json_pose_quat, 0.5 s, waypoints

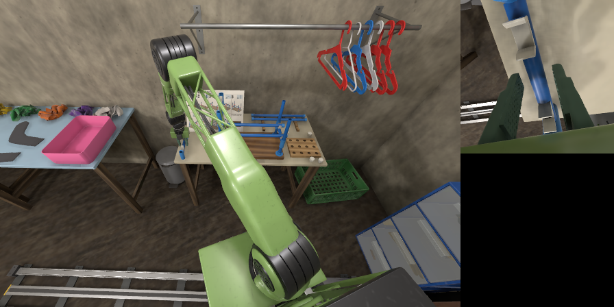R 903 199 32, 0 0 -100, -27 -96 0, 38. Base. Camera 14 169 890, 62 -22 -75, -33 -95 0
{"arm": {"position": [0.903, 0.199, 0.032], "rotation": [0.001, -0.990, 0.138, 0.001], "gripper": 0.038}, "base": [0.000, 0.000, 0.000]}

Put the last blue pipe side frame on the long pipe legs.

{"arm": {"position": [0.903, 0.199, 0.012], "rotation": [0.001, -0.991, 0.133, 0.001]}}
